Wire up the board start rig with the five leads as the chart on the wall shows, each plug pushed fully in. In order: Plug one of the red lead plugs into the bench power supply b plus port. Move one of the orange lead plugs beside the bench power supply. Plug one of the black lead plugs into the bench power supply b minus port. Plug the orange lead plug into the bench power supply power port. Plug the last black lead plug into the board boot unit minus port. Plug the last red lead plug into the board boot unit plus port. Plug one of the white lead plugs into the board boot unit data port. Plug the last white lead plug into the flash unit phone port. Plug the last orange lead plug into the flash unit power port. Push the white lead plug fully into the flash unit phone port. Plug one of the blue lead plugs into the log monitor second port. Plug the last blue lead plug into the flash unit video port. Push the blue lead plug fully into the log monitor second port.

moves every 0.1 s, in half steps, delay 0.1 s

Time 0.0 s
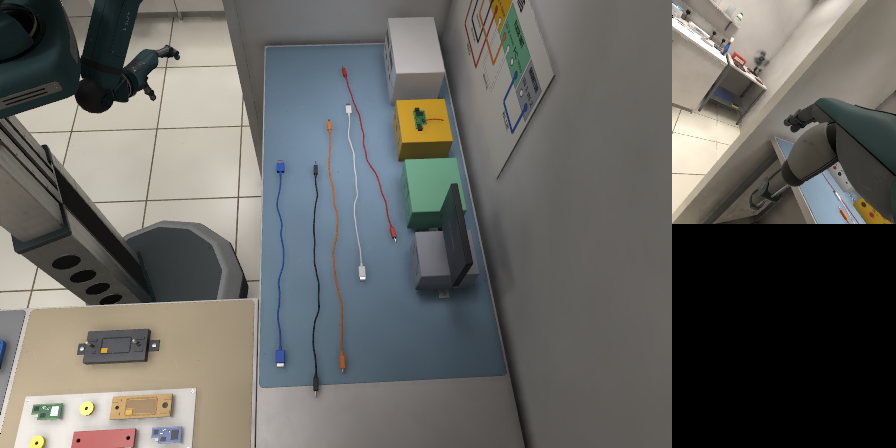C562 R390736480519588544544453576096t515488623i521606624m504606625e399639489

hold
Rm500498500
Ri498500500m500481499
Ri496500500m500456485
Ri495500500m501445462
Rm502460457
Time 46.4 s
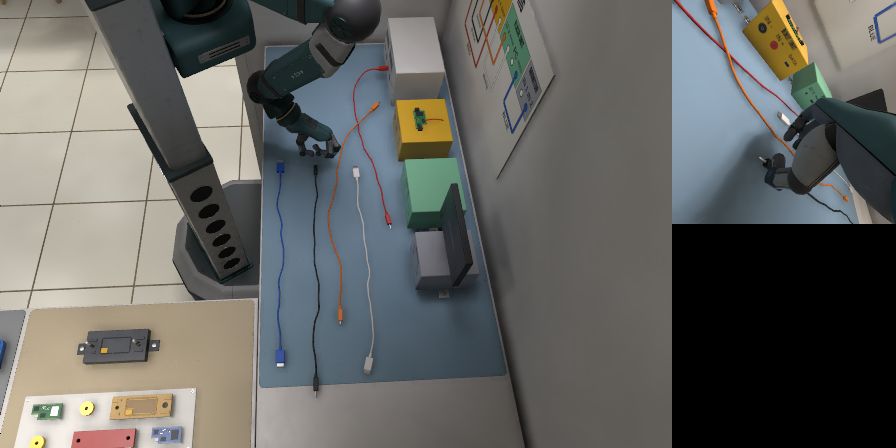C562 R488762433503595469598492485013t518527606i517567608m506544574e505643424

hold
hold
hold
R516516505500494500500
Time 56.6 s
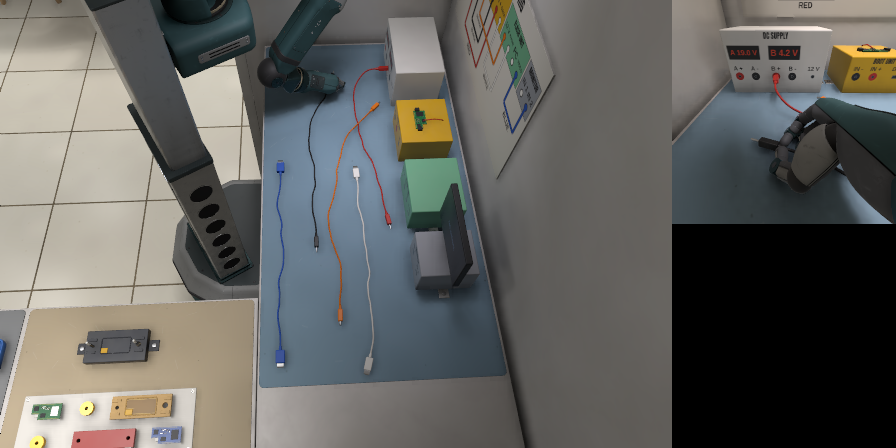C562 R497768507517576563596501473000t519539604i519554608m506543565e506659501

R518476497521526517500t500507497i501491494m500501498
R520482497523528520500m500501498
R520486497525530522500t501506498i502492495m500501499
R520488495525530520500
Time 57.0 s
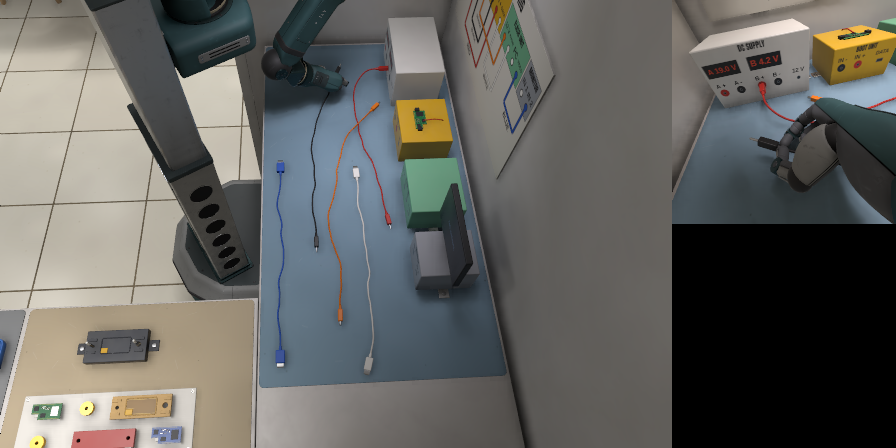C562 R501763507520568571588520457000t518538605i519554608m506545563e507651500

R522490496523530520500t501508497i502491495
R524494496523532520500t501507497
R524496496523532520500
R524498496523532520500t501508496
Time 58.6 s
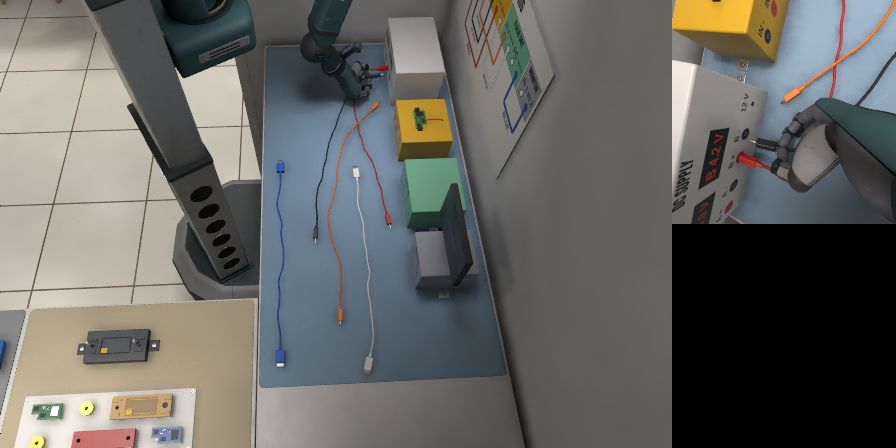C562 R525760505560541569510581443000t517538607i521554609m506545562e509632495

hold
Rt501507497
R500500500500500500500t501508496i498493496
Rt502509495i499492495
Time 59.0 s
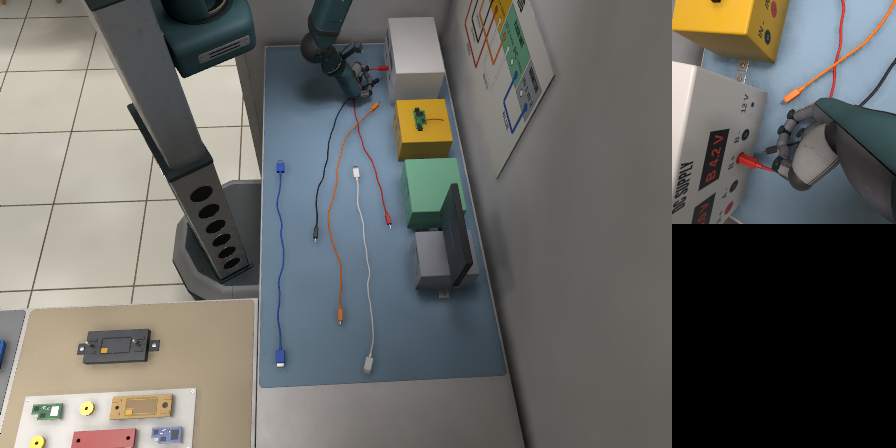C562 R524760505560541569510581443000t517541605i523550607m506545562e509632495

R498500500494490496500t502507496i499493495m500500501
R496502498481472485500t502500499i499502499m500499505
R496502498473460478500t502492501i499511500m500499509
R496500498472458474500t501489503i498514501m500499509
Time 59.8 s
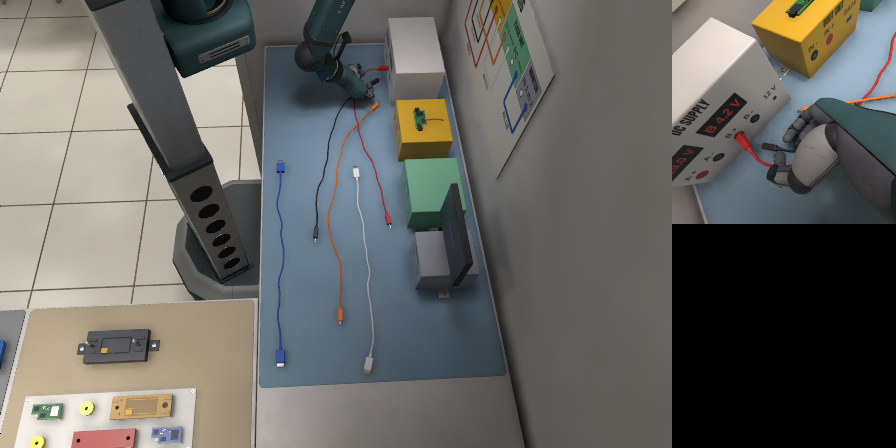C562 R522761504539553576556551435009t517530607i518564608m506543573e511637492

R496500500466462474500
R494500500466462474500
R494500500464464475500
R494500500464464475500
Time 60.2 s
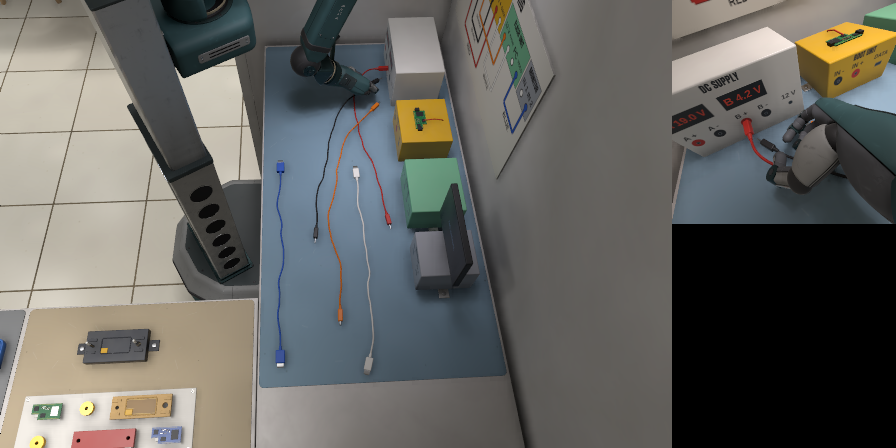C562 R521762504529566569581522445009t517530606i518564608m506544574e511640491

R496500500471472480500
hold
hold
R500500502500500500500
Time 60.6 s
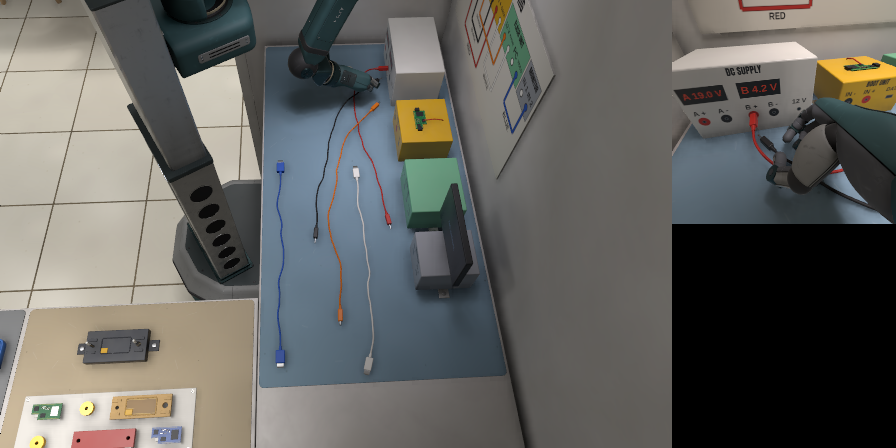C562 R520762503526574562590504457009t517530606i518564608m506544574e511642491

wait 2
R521518515500498500500
R540536527500498502500
R531540520500498502500
R512536507
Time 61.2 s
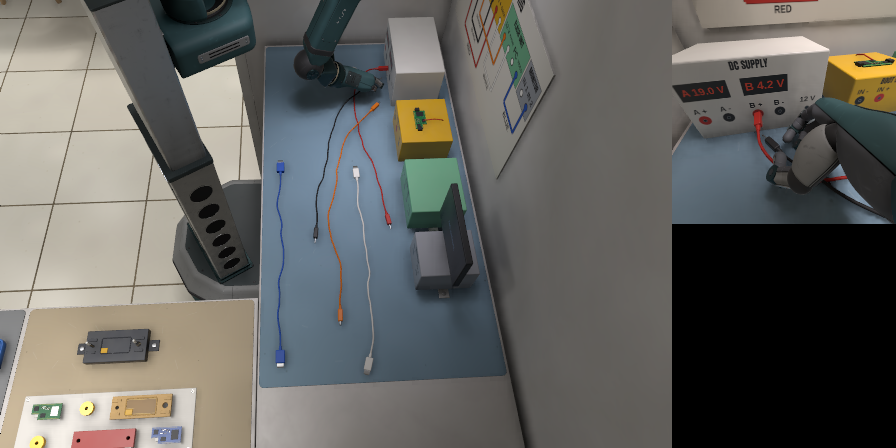C562 R524766506525574562591505458009t517530606i518564608m506544574e511644492

R502522500
hold
Rt499499501
hold
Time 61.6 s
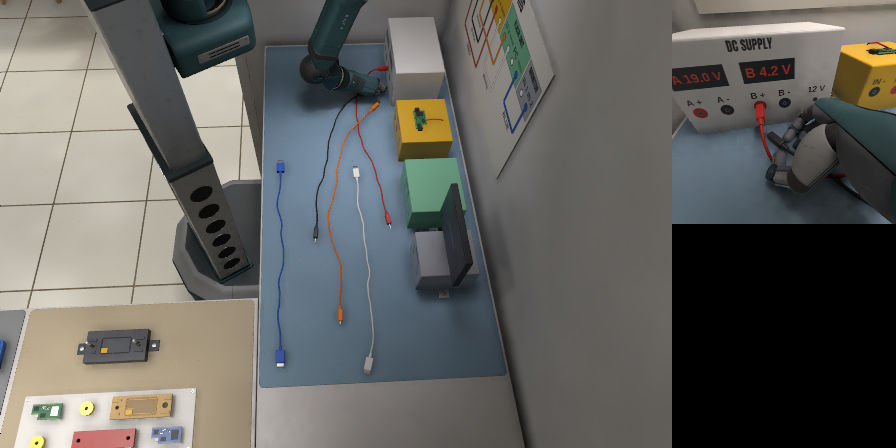C562 R526770507525574562591505459008t518530606i518564607m506544574e511648493

Rt499504501i500496501
hold
Ri500495500
Rt499502500i500495500
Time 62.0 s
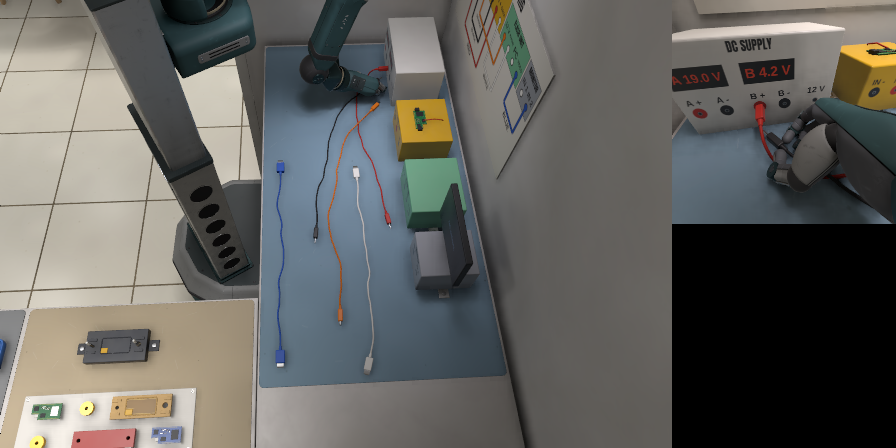C562 R526770507525574562591505458004t518533607i518562608m506544574e511648492

Rt500502500i501495500
Rt500502500i501495500
Rt499497500i500495500
Rt499501498i500497498
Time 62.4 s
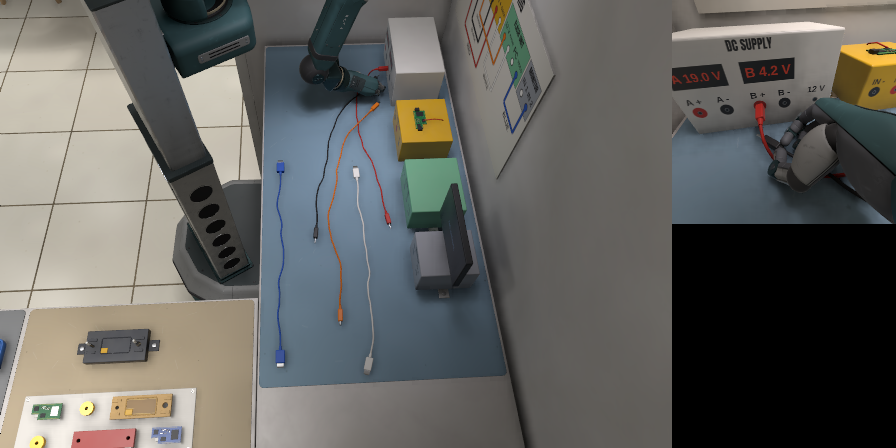C562 R526770507525574562591505459000t519535607i519556608m507544574e511648492

Rt500509495i502492495m500500497
Rt501516492i503487491
Rt501517491i503485490m500500497
Rm500500497
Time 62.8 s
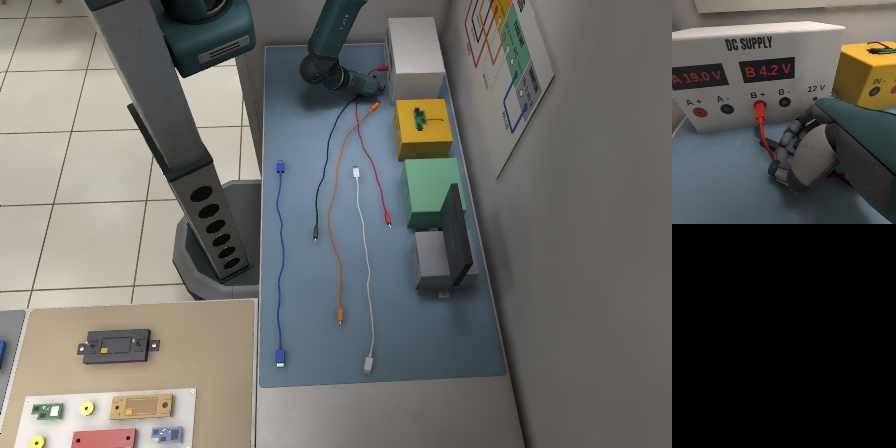C562 R526770507525574562591505459000t519535606i519555608m507544572e511648493

Rt501517490m500500497
Ri503484490m500500497
Rm500500497
R498502498502502500500
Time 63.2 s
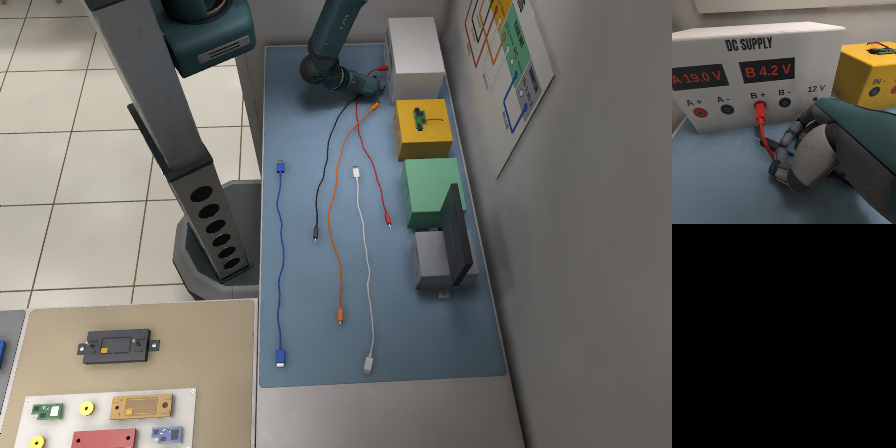C562 R526770507525574562591505459000t518535606i519555608m507544568e511648493

R497496490510510505500t501518490i503484489m500500497
R493492481517520509500
R493488481523524512500t502516491i503484489m500500497
R495488486525526510500t501512494i502487492
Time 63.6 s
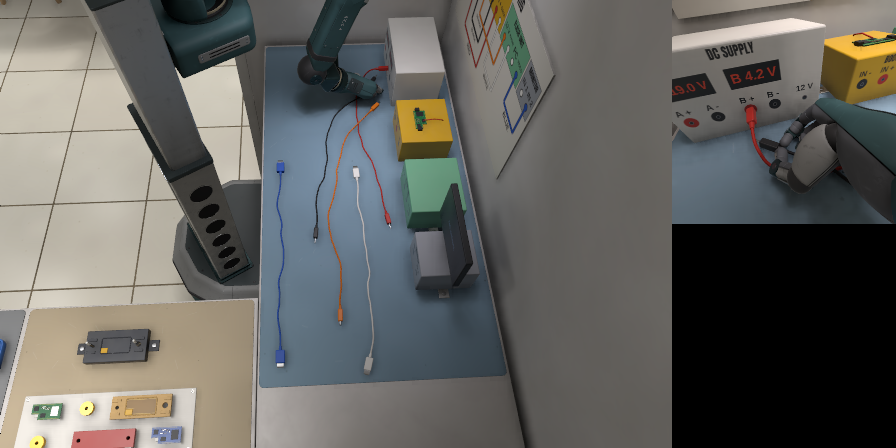C562 R525769505528569566586513450000t518536606i519556609m507544565e511648491

R497490488527526510500t501508496i502490494m500501498
R497492490525526512500
R497492492525524512500
R497492492525524510500
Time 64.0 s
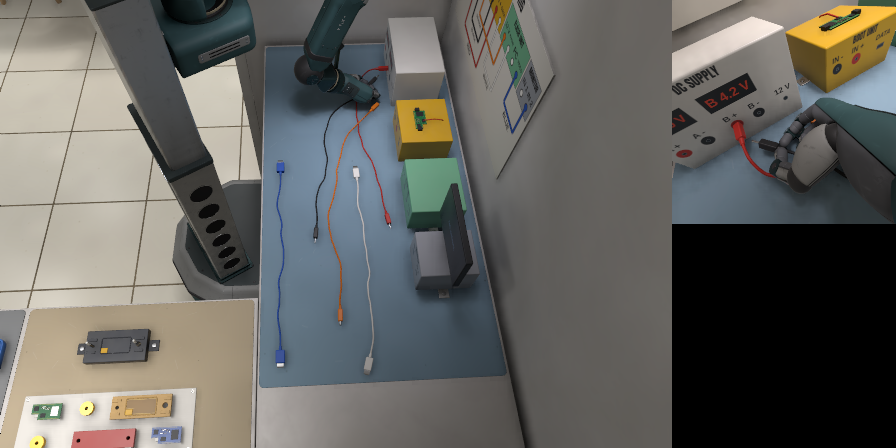C562 R525767503536558573573531439000t518536606i519555609m507545562e512647490

R497492492525526510500
R496492494527526512500
R496492498527524512500
R496492500525524512500
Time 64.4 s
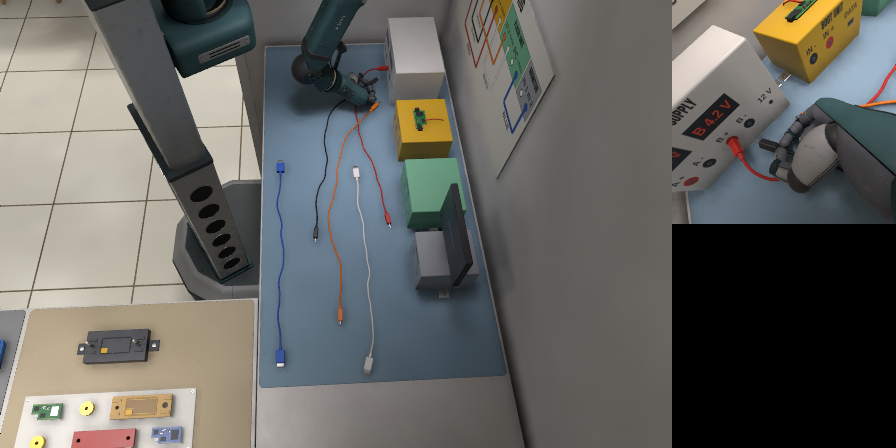C562 R524764502546546576558549435000t518536606i518555609m507545562e512646490

R496490502525524512500
R496490504527524512500
R495490508527524512500
R497490510527522514500
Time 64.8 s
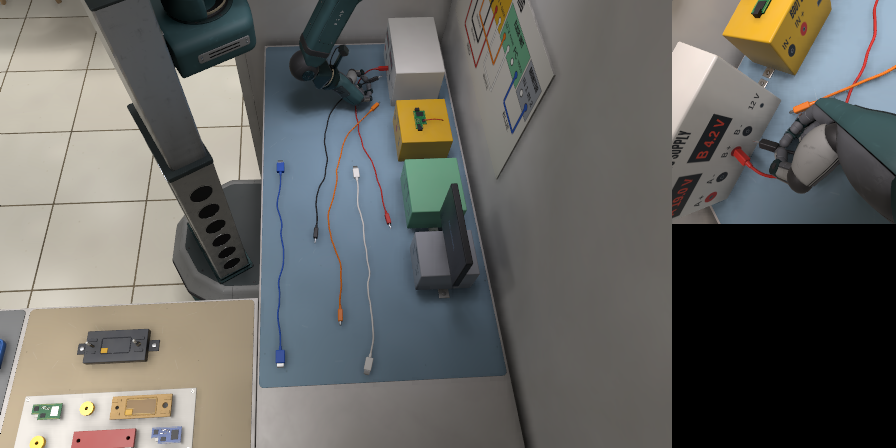C562 R524762502556535575541567438000t518536606i518555609m507545562e511644492

R501494510525522514500
R507498511523520512500
R506500506514512507500
hold
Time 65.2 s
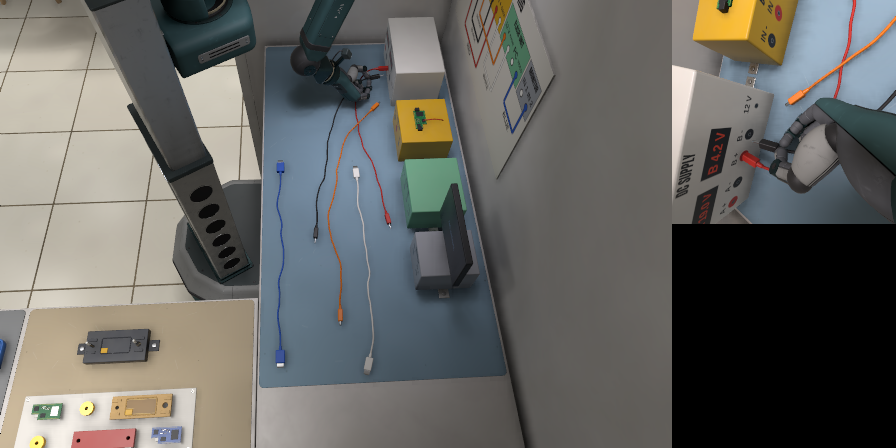C562 R525760504565527571525581446000t518536606i518555609m507545562e510642495

hold
R504498500505508510500
R510498503509514519500
R514500503507512517500t500510495i502490493
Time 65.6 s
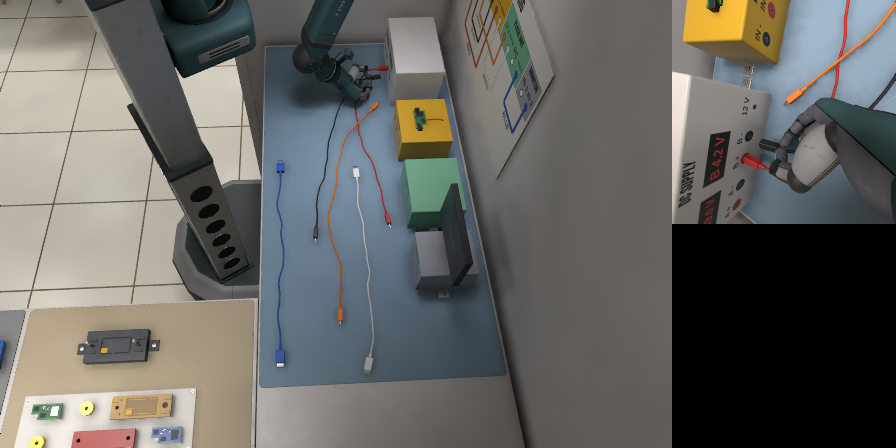C562 R525760504567528569518583448000t518536606i518555609m507545562e510640495

R516500503503508510500t500509496i502490494
R514500501502506506500
R512500501
hold
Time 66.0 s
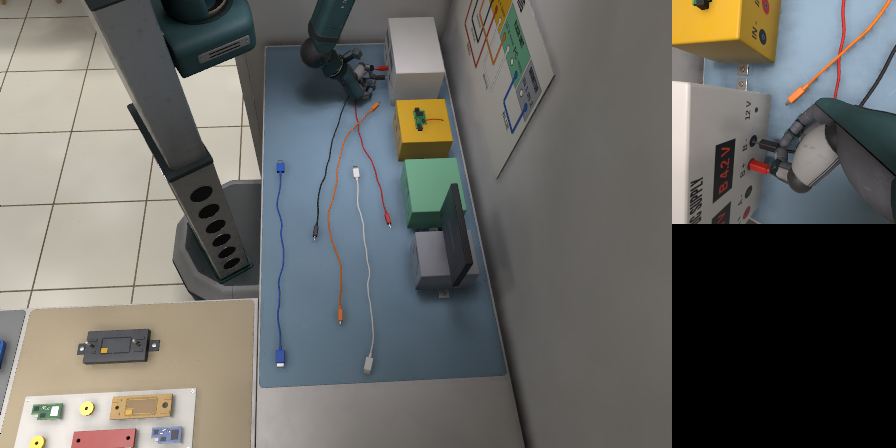C562 R528761505568531566509586450000t518536607i518555610m507545562e510636495

Rt501510495i502489493
Rt502511494i503488492
Rt502513493i503486491
Rt502515491i504484489
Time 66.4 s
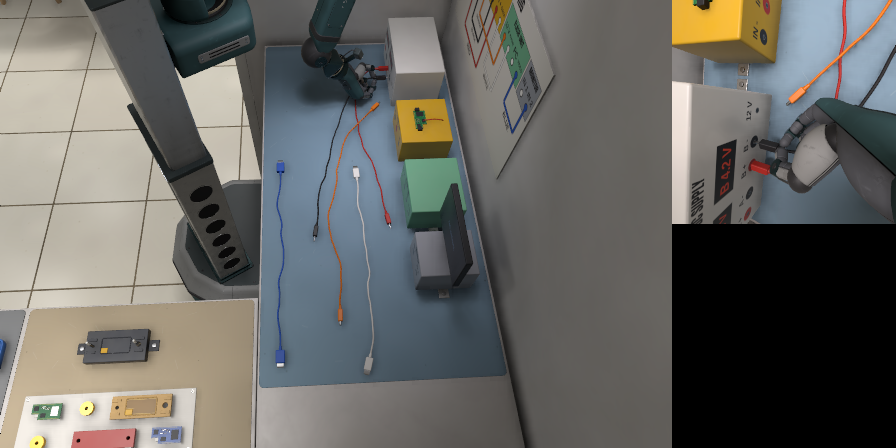C562 R529761505568531566509586450000t518536607i518555610m507545562e510636495

R508498501t502517490i504483488
R512498503498500502500t502518489i504482487
R514498503
R514498505498500502500
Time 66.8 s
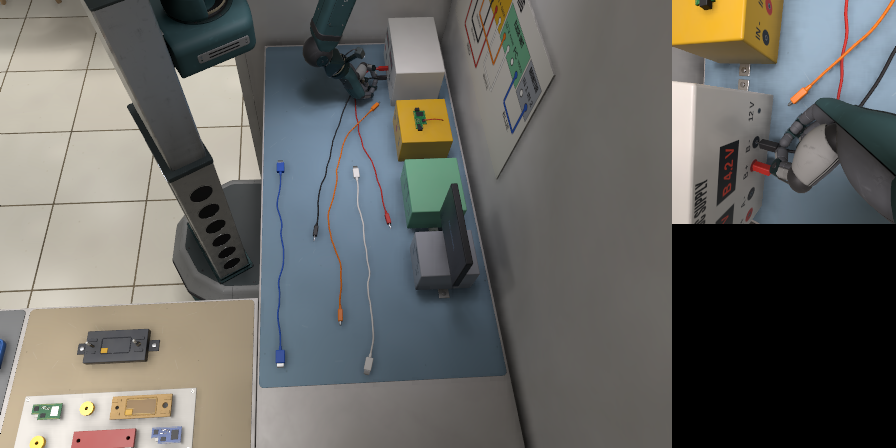C562 R530760505568533566508586449000t518538606i518555609m507545562e510635495

R516496505
R518496505498498500500
hold
hold
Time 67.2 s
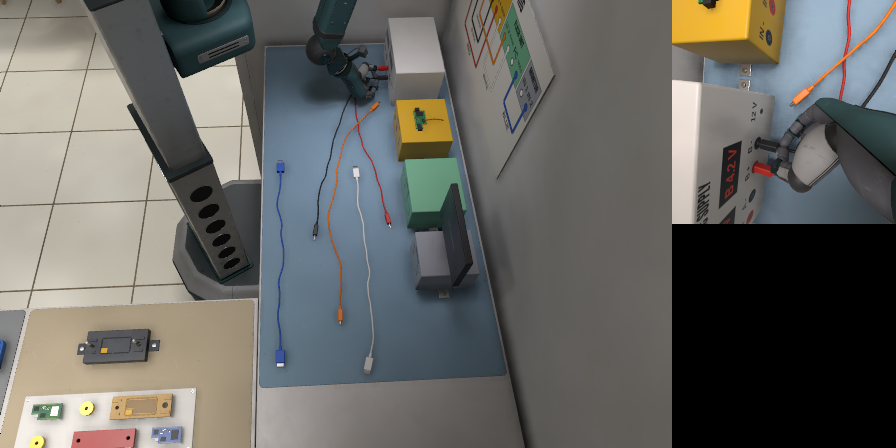C562 R530760505567535565507585448000t517538606i518556610m507545562e510633494

hold
R516498507
R519498509
R523496510
R519498509
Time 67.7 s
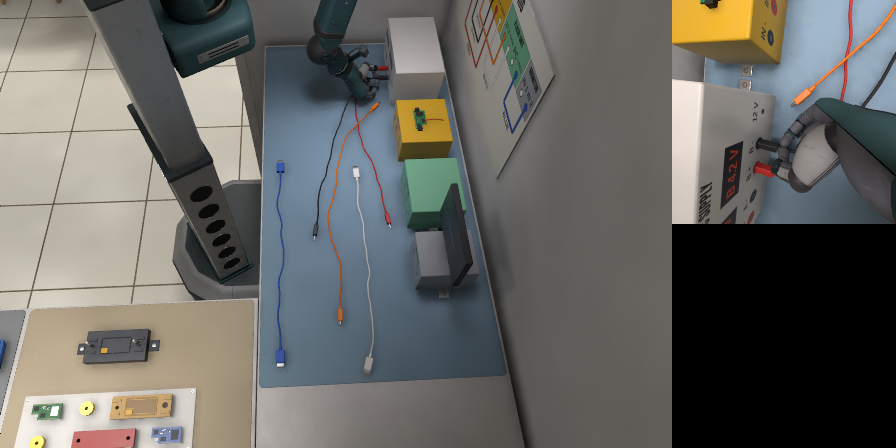C562 R531760505567535565507585448000t517538606i518556610m507545562e510633494

hold
hold
R512498507
R506498504
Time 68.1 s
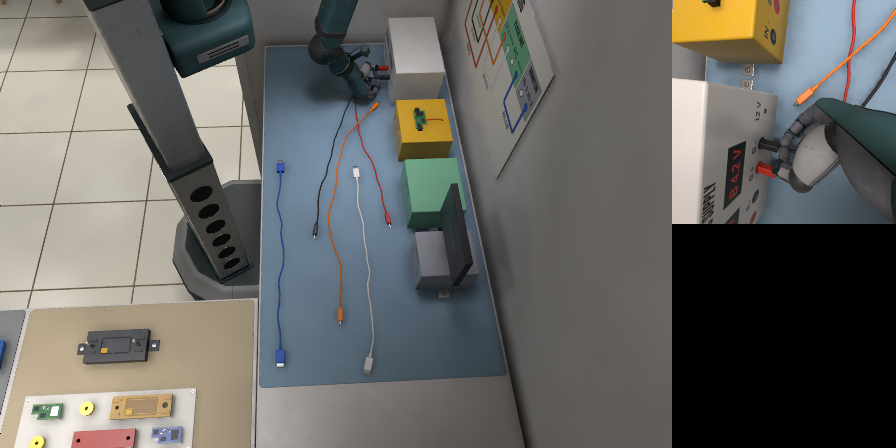C562 R532760505567535565507585448000t516538605i518556610m507545562e510633494

R500500502
R496500500
R496500500500500500500
hold
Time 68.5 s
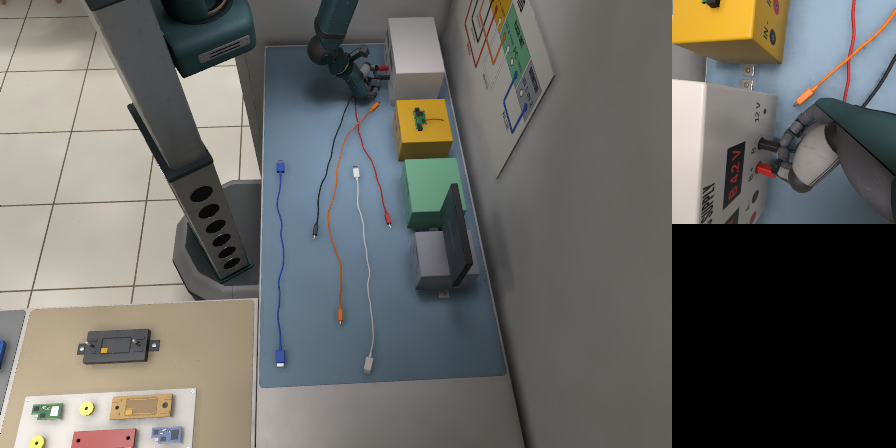C562 R531760505568534565507585448000t517538606i518556610m507545562e510633494

R498498502
R498498502
hold
hold
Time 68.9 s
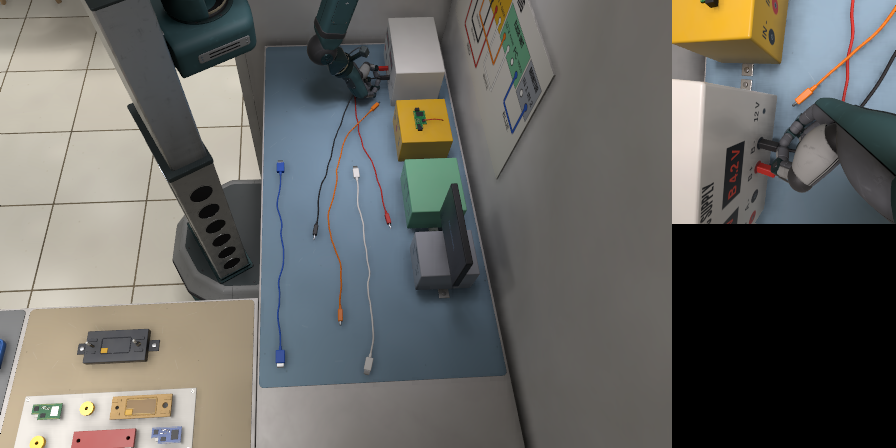C562 R531760505567534565507585448000t517538606i518556610m507545562e510633494

Rt502511493i503487490m500499503
Rt501501499i501498495m500499506
Rt500494501i499506497m500499510
Rt499492502i499507498m500500509
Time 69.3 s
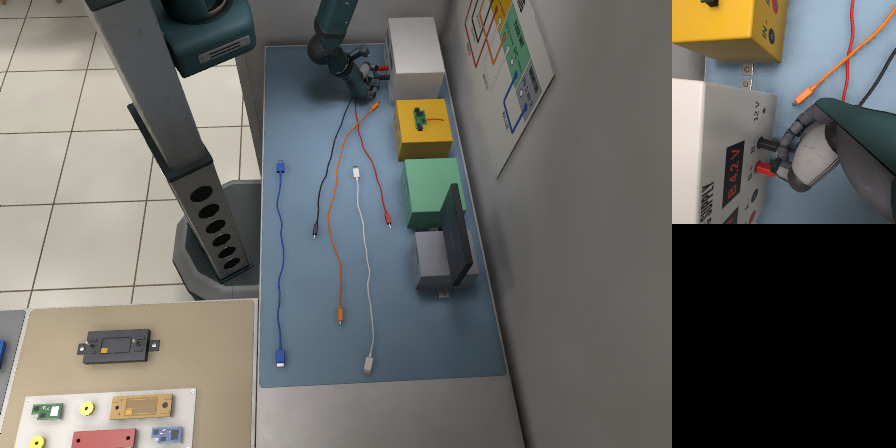C562 R531760505567534565507585448000t518538606i518556609m507544565e510633495

Rt499492501i499507500m499500507
Rt500497500i500503501m499501504
Rm499501503
R496500496
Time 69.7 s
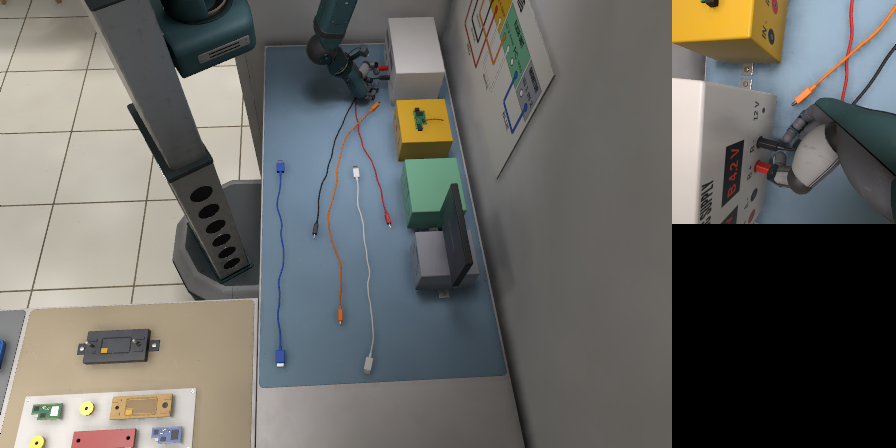C562 R531760505567534566507585448008t517530607i518564607m506543575e509633495

R469492482500502500500m500500501
R448484470
R459488477500502500500m500500499
Rm500500498
